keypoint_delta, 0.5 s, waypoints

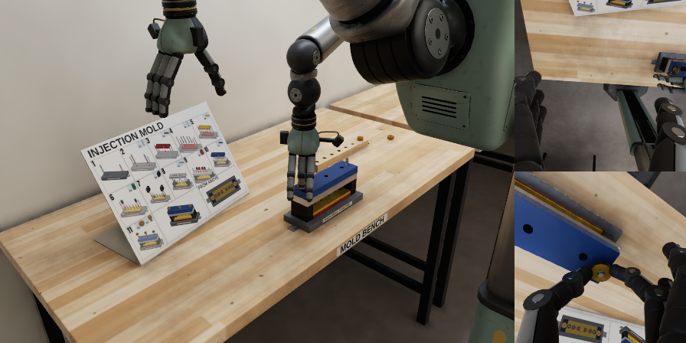R 98 525 990, 0 100 0, -20 0 -98, 18, tips 0 -18 144, 23 77 145, 0 18 146, -23 79 145. L -138 243 813, 0 100 0, 73 0 69, 126, tips 0 76 145, 23 -74 147, 0 -74 147, -23 -74 147. Base. Camera 655, -2 45 89, 100 4 0

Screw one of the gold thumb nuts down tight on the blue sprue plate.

R499500497515500470484500532t500515495i500500500m500476489r500500500 L500500500 B500500500
